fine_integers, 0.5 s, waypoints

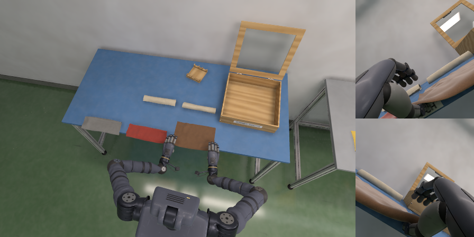R 572 -126 876, 86 12 -50, 50 7 86, 50, tips 15 14 124, 21 79 125, 4 79 125, -13 80 122, -28 82 109. L 574 126 879, 86 -12 -50, -50 7 -86, 50, tips 15 -14 124, 21 -79 125, 4 -79 125, -12 -80 122, -27 -81 110. Base. Camera 4 -65 2341, 45 12 -88, 20 -98 -4
57203,-12573,87608,14928,17088,9826,5020,1496,1427,12417,2086,7944,12541,401,7949,12506,-1286,7968,12162,-2755,8151,10933,57402,12560,87892,-14912,17112,-9841,4976,1496,-1442,12450,2093,-7925,12515,390,-7912,12549,-1247,-7979,12174,-2732,-8148,10966,0,0,0

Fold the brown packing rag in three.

56565,-12542,87362,14919,17086,9830,3913,1496,2027,12417,2086,7444,12541,401,7449,12506,-1286,7468,12162,-2755,7751,10933,56748,12591,87641,-14902,17110,-9847,3855,1496,-2042,12450,2093,-7425,12515,390,-7412,12549,-1247,-7479,12174,-2732,-7848,10966,-12,0,1
